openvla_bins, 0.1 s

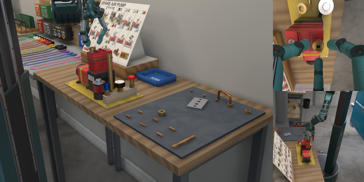R -177 -197 1178, 3 92 38, -99 8 -11, 38, tips 0 -27 153, 24 14 153, -24 14 153. Base. Camera 468, -3 -93 -38

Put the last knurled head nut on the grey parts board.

128 129 128 128 128 128 66 128 128 128 128 128 128 128 128 128 128 128 128
